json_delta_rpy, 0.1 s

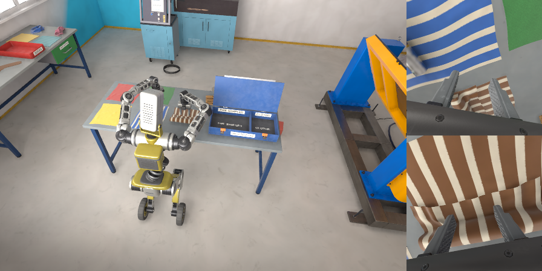R 507 -134 52, 0 0 -100, -3 -100 0, 62. L 568 98 123, 0 -17 -99, 81 -57 10, 50. Base. Camera -967 -460 1386, 68 7 -73, 13 -99 2

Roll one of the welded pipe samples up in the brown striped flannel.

{"right": {"position": {"x": -5.9, "y": -0.2, "z": 3.9}, "rotation": {"roll": 0.0, "pitch": 0.0, "yaw": -2.9}, "grip": 0.52}}
